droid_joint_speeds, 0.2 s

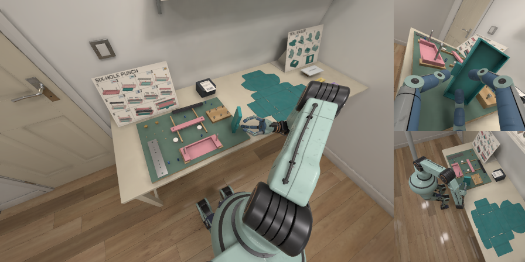R joints 62 63 90 62 108 -75, 315 -256 876, 49 87 0, 87 -49 0, 36, tips 0 -26 147, 23 13 146, -22 13 146. Torso joints 233. Base. Head -26 56. Camera 39 179 1469, 51 -25 -83, -44 -90 0

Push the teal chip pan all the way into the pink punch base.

[-0.08, -0.03, 0.09, 0.02, -0.04, -0.05, 0.75, 0.000, 0.000, 0.000, 0.000, 0.000, 0.000, 0.000, 0.000, 0.000, 0.000, 0.000, 0.000, 0.00, 0.00, 0.00]
